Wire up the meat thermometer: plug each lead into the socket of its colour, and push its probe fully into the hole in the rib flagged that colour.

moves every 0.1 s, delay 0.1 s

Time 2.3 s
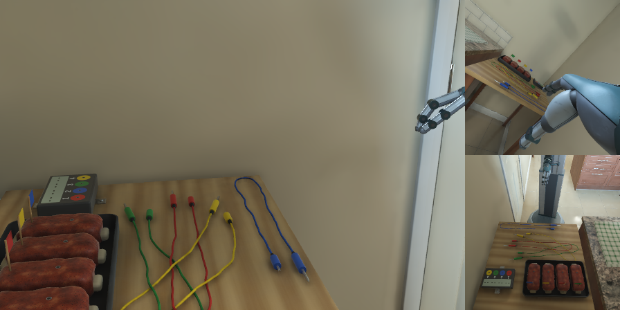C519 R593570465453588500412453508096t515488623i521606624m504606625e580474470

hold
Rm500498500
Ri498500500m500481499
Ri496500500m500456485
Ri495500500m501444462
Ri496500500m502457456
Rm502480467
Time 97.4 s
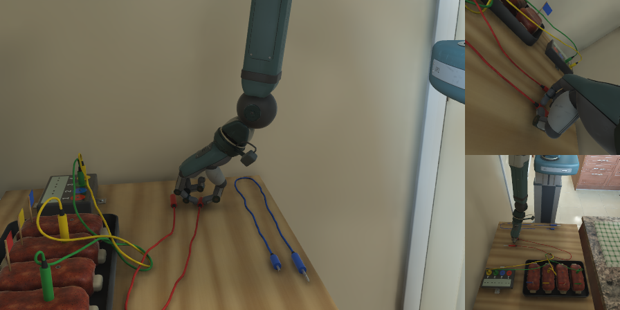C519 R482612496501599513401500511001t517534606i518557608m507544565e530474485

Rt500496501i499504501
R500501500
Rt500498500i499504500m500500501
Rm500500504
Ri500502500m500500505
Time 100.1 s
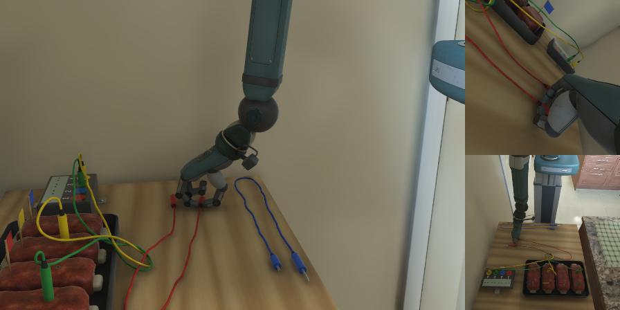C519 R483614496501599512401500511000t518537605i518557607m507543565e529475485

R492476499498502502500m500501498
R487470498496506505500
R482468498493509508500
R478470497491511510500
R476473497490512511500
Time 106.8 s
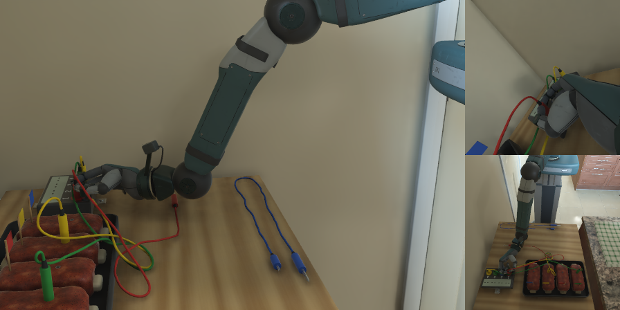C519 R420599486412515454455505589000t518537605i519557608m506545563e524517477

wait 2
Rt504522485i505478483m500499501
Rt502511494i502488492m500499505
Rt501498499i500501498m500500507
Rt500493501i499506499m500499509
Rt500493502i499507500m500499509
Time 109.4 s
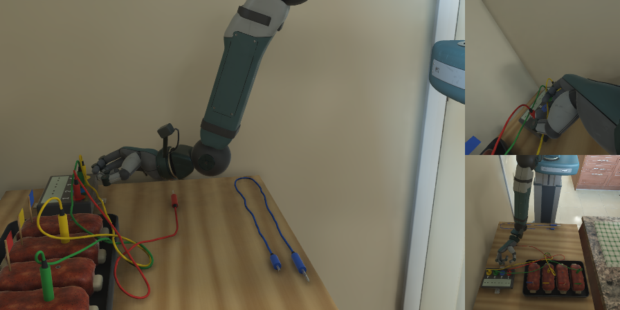C519 R431595491415533458455496589010t517529606i518565608m506543574e523500480

R510500500514495489500
R509501500514495489500
R509501500514494489500
R509501500514494489500
R509500500514493489500
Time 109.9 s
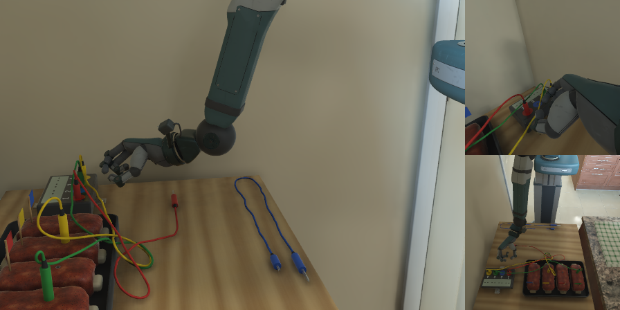C519 R437596491429560464445484582010t517529606i518565608m506543574e524490481

R509501500514492489500
R508501500514492489500
R508502500513492489500
R509502500513491489500
R509502499512491489500
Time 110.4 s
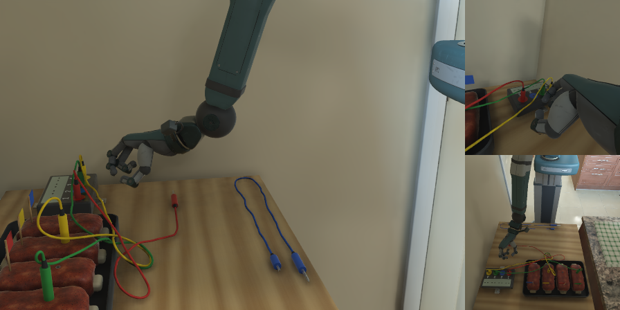C519 R442597491448581473430478568010t517529606i518565608m506543574e526482481

R508503499512490490500
R507502499512490490500
R508503500512489489500
R509503500511489489500
R508503499511489490500
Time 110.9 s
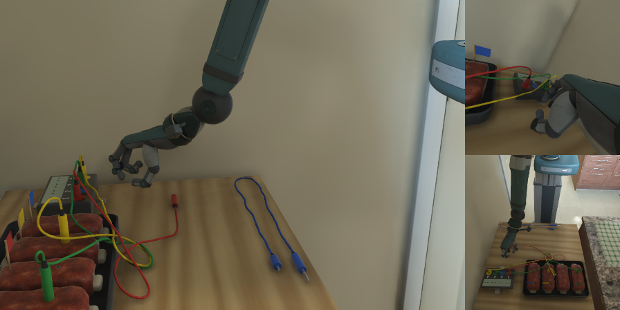C519 R447599492469594484415480549010t517529606i518565608m506543574e527477480

R508503499511488490500
R508504499510488490500
R508504500510488490500
R507504500509488491500
R507504500508489492500
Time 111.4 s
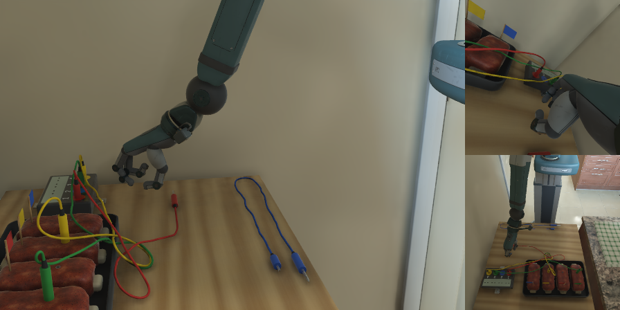C519 R453602492489599498404490527010t517529606i518565608m506543574e528475480

R506504500506491493500
R505503500505493495500
R505503500503495497500
R504503501502498498500
hold
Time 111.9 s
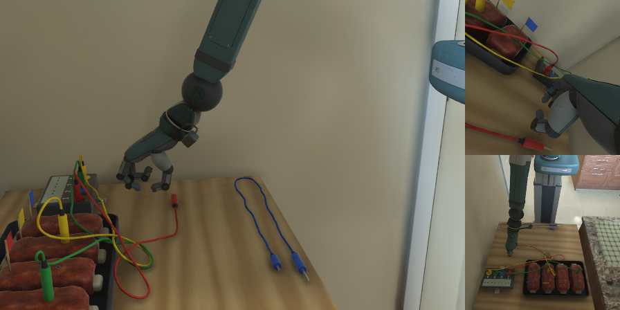C519 R456604492500600508401499511010t517529606i518565608m506543574e528475479

hold
R500500500500500500500
hold
R504501501
R511505505500501500500
R518509508500503500500
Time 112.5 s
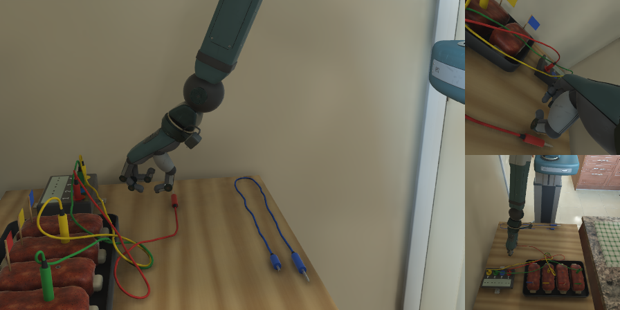C519 R458604493501600509401500510010t517529606i518565608m506543574e528475480

R523512510500503500500
R523514510500503500500
R518516508
R511515505500502500500
R506512503
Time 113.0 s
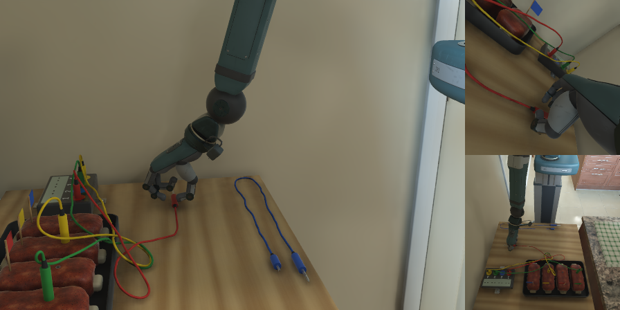C519 R468612497501600508401500515010t517529606i518565608m506543574e528476483

R502507502
hold
R500501500
Rt500505500i500495500
hold
hold
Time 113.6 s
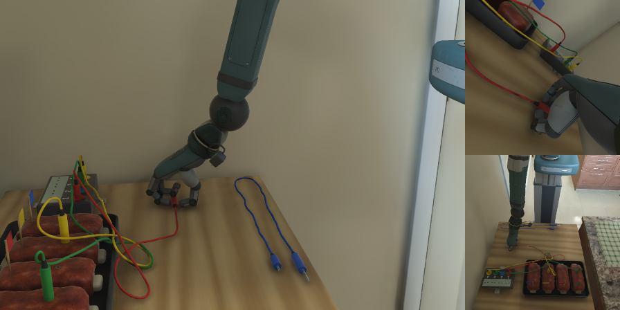C519 R469614497501600508401500516009t517530606i518564608m506543574e528479484

Ri500495500
Rt500497500
Rt501505496i501493496m500500499
Rt502514491i503487491m500500497
Rt503522487i504482487
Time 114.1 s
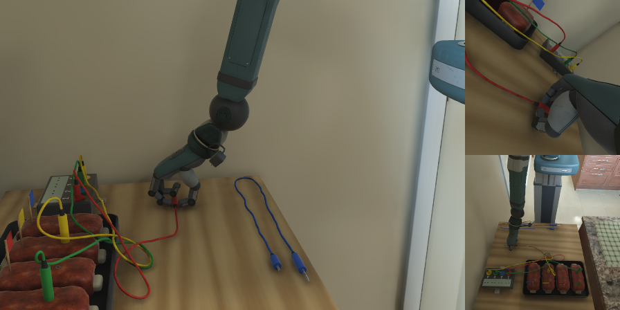C519 R469614497501600508401500516003t517532606i518558608m506543574e528479484

Rt502519490m500500497
Rt502519491i504481488m500500497
Rm500500497
Rt502518490i504480487m500500497
Rm500500497
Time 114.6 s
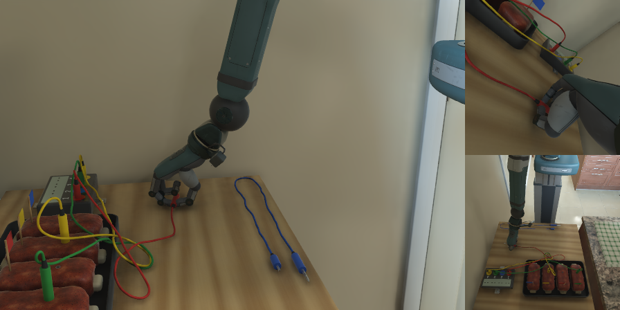C519 R469614497501600508401500516000t518537605i518558607m506543569e528479484

R500499500t502519488i505479484m500500497
R500491498500499499500t502521487i505478483m501500497
R499481494500499500500
R498470486497502503500m500501498
R496462478494505506500
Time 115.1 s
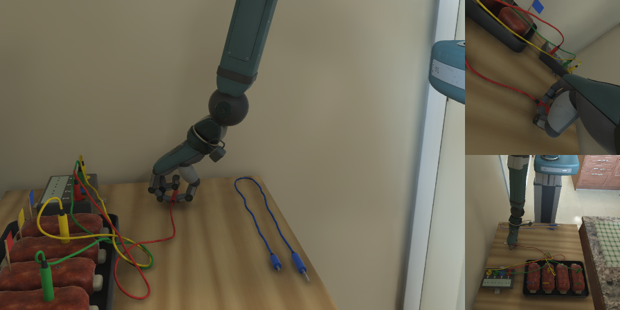C519 R469610496501600508401500515000t518537605i519558608m507543565e529476483

R494460470492506509500
R492461464491506510500
R490464460489506511500
R489467459487506511500
R488471458486506511500
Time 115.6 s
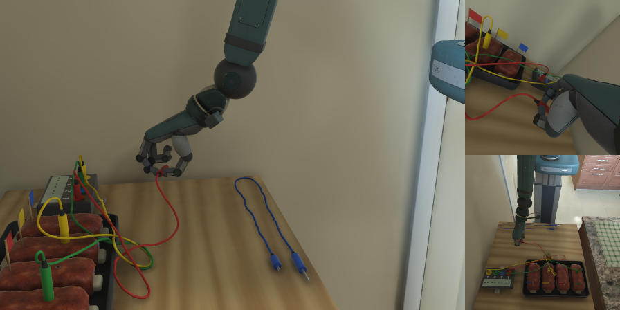C519 R464590480485599495404487525000t518537605i519558608m506544563e533461474

R487474458485505511500
R486477459485505511500
R487480460484505510500
R487483463484505509500
R487485465483504509500
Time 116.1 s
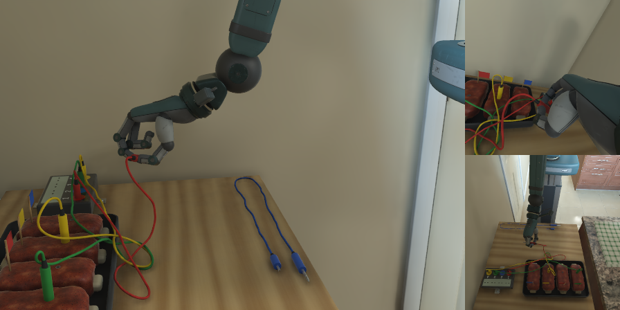C519 R456576458464589472411477540000t518537605i519558608m506544563e535456464

R487487467483504509500i506477482m500501499
R488489469483504508500
R489491471483503507500
R489492473482503507500
R489494475482503507500
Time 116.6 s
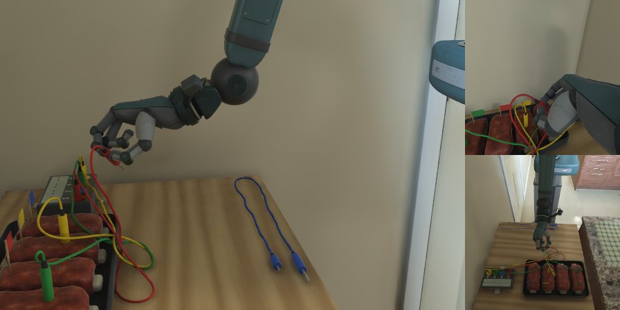C519 R448569441449570451418478553000t518537605i518558608m506545563e534459457

R489495476482503507500
R490497478482502507500
R491497480482502506500
R491498481482502506500
R491499482481501506500
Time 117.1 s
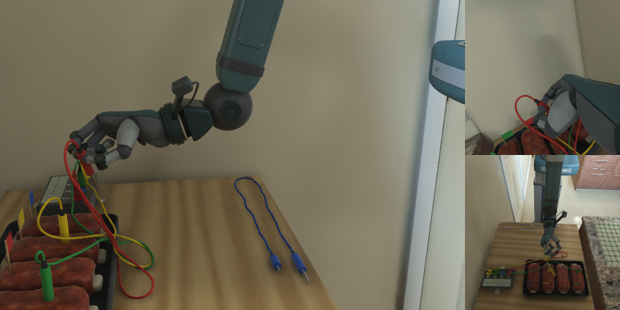C519 R442565428439544435423487563000t518537605i518558608m506545562e530467451

R492501483481501505500t503520488i506477481
R492502485482500505500
R493503486482500505500
R493506487482500504500
R492516486487499503500
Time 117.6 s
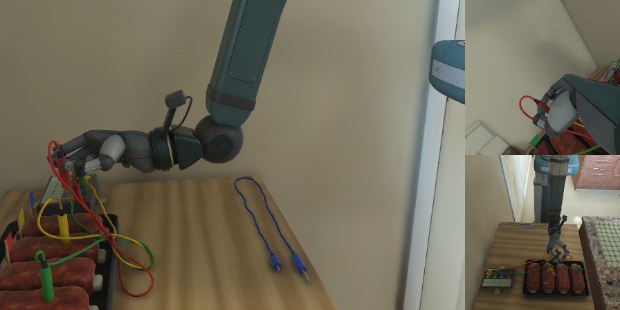C519 R437565419435514426425501566000t519537605i518558608m506545562e526479446

R491527486493498502500
R494532491
R498531497
R500524500500500500500
R501516501
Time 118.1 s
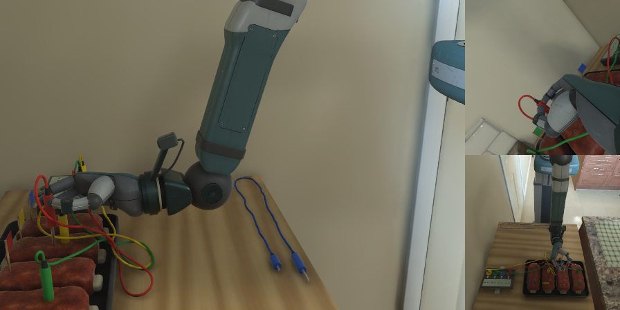C519 R434577414436502423424507564000t519537605i518557607m506545562e524496443

R500508501
R500503501
hold
hold
hold
R500500500
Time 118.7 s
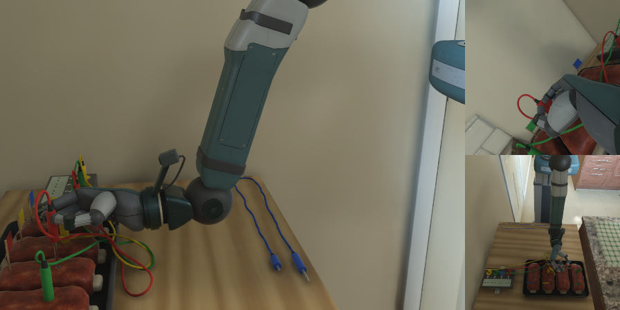C519 R434582414436502423424507564000t519537605i518557607m506545562e524501443

R500502500
R500504500
R500505500
R500505500t502520489
R500506500
R500506500
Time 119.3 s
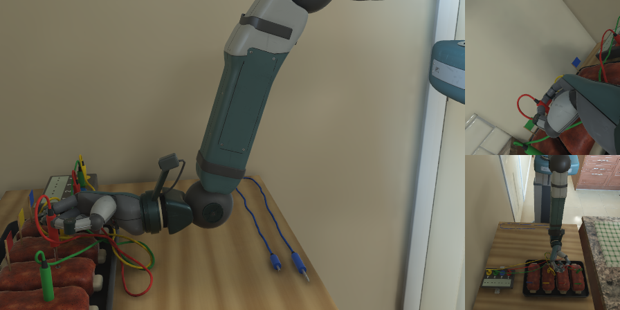C519 R434584414436502423424507564000t519537605i518557607m506545562e524503443

R500504501
hold
hold
R501500500
hold
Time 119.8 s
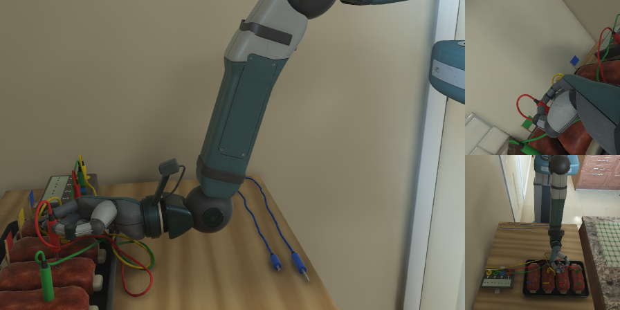C519 R434585414436502423424507564000t519537605i518557607m506545562e524504443

R500503500500500499500
R500505500501500498500
R500507500502500498500
R501508500503500498500t501520489i506477480
R501509500503500497500
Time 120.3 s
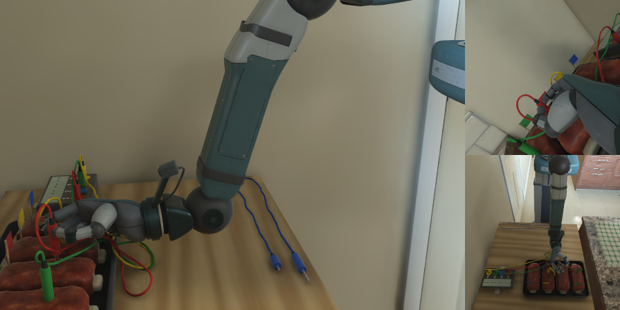C519 R434587414436504423424507564000t519537605i518557607m506545562e524505443

R500510500503500497500
R500511500502500497500
R501513500502500497500
R501514500
R501513500
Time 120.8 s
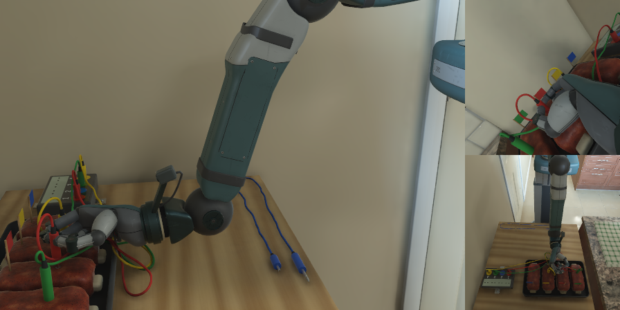C519 R434591414436510423424508564000t519537605i519557607m506545562e524506443

R501512500500500498500
R501511500
R501511500
R501511500t502521486i505478484
hold
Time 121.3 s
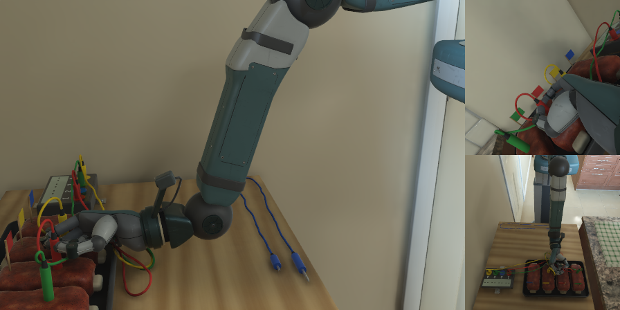C519 R434593414436511424424508564000t519537605i519557607m506545562e524508443

hold
R501506500
R501501500
R500499500
R500498500
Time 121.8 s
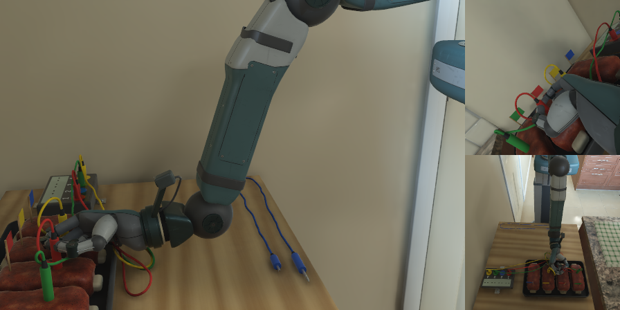C519 R434593414437512424424508564000t520537604i519558608m506545562e524507443

R500498500
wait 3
Rt502516490i504482488
Rt500506497i501493497
Rt500499500i500501500
Rt500497501i500503500
R500499499t500495501i499504499
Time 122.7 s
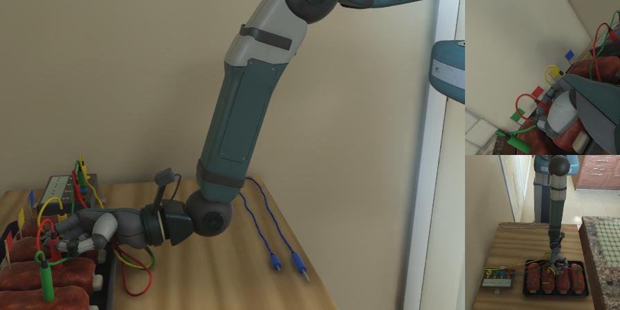C519 R434593414436511424424509564001t518536605i518559608m506545562e524506443

hold
Rt501497500i500502500
Rt500500499i500502500m500499503
Rt500499500m500499506
hold
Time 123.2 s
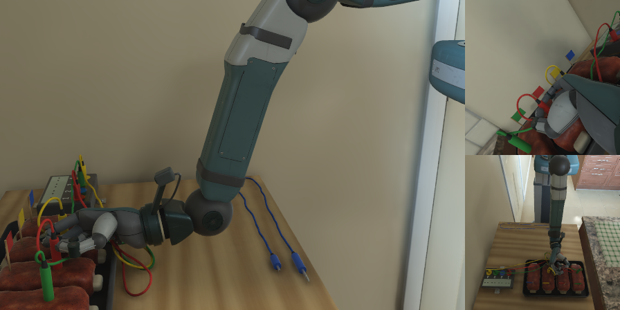C519 R434592414437511424424509564008t519531605i518563608m506545563e524506443

Rt499499501m500500506
Rm500500506
hold
R501500501m500500502
R503497503m500500502
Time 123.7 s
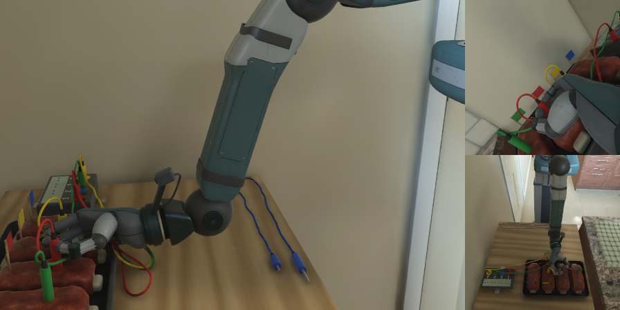C519 R434592414437511424424509564008t518531606i518564608m506544572e524506443

R506494504
R511490505
R515485505500500500500
R520481506
R523479506
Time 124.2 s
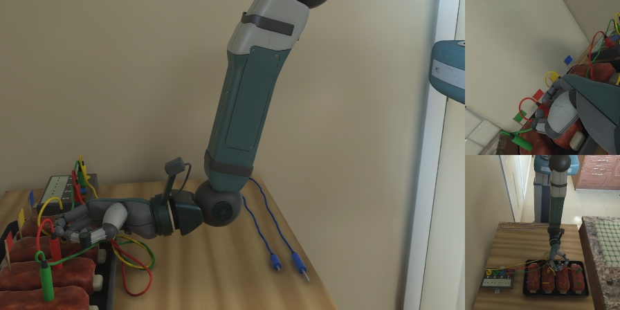C519 R438588416436512424424509565009t517530606i518564608m506544574e524500444

R523484507503500498500
R523491508507499496500
R526498510512499495500
R530501513515498493500
R533503514516498492500
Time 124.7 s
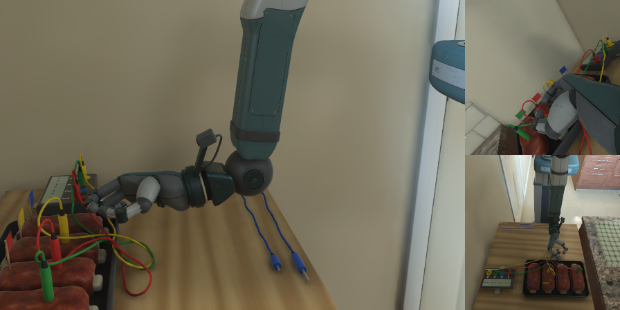C519 R451582420437522425424506565009t517530606i518564608m506544574e525485445

R534505515517497492500
R534507515517496491500
R534507515517496491500
R535508515516495491500
R535508515516495491500
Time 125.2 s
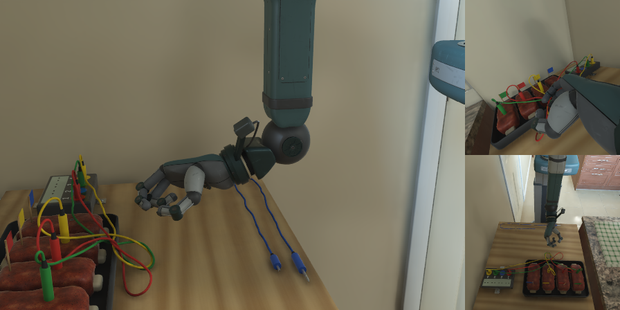C519 R470586428448553433421500562009t517530606i518564608m506544574e528473448

R535509515516494490500
R534509515515493490500
R534510515515493490500
R534511515514492490500
R533511514514492489500
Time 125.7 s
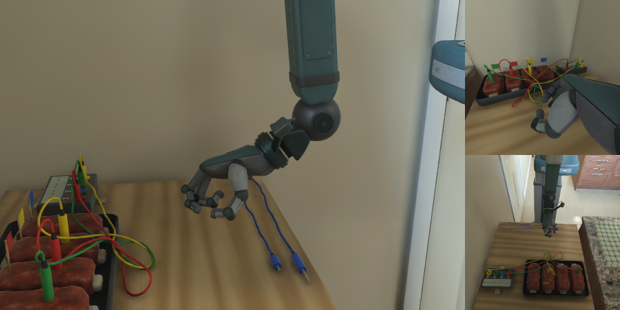C519 R489592437466578447415498552009t517530606i518564608m506544574e531465452

R532512514513491489500
R530512513512491489500
R527511511511491490500
R522510508509491491500
R517509505507493492500
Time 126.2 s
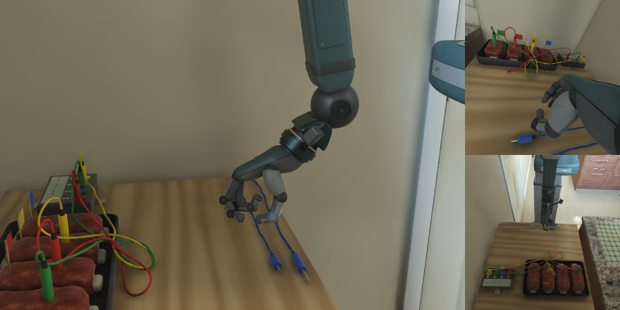C519 R507598444490592463408505538009t517530606i518564608m506544574e532462454

R511507503505495495500
R507506501503497497500
hold
R501501500
R500500500500500500500
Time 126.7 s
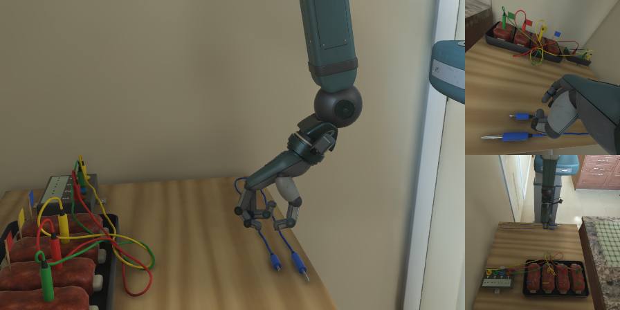C519 R513602445501595470406511531009t517530606i518564608m506544574e532462455

hold
R500501499500499500500
R503507493500498500500
R506514488500496501500
R506519487500495501500
R505521489500496500500
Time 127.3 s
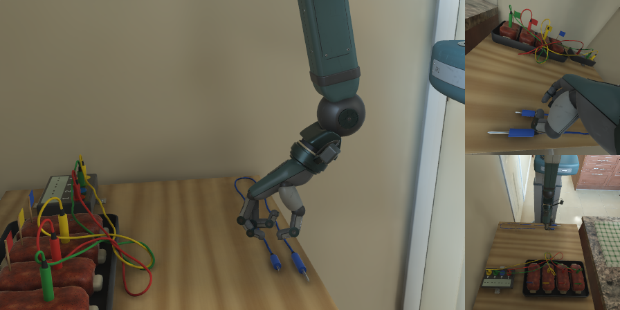C519 R514606442502595470404510527009t517530606i518564608m506544574e531465452

R503518493
R502512496500499500500
R500506498
R500502499
hold
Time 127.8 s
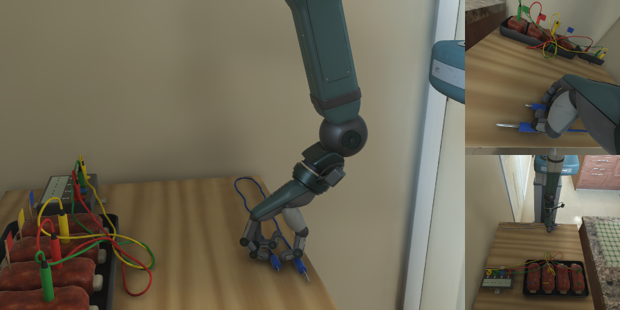C519 R515613439503595470403510524009t517530606i518564608m506544574e528474449

Rt500504500i500496500
Rt500502499i500498499m500500499
Rt500503500i500496500m500499500
Rt500501499i500498499
Rt501503499i501496499m500500498
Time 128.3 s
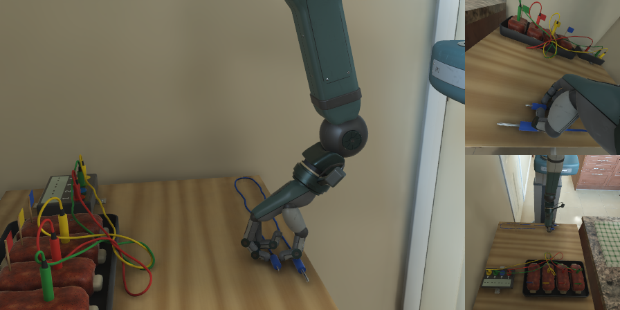C519 R515613439503595470403510524004t518533606i518561608m506543574e528474449

Rt501506497i501494497m500500497
Rm500500497
Rt500506498i501495498m500500497
Rm500500497
R499500500497504501500i501494498m500500497
